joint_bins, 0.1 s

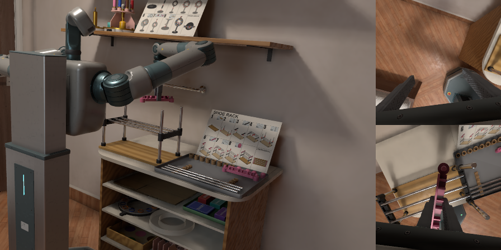R joints 116 28 -99 105 -67 88 -74, 548 -96 326, 0 -1 -100, -52 -85 1, 21. L joints 93 84 -75 123 -80 104 -118, 419 482 260, 0 0 -100, 39 -92 0, 128. Torso joints 665. Base. Camera -956 -1132 602, 85 47 -22, 50 -86 8

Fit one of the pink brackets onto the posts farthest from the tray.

126 118 131 122 128 127 123 0 128 128 128 128 128 128 128 255 128 128 128 128
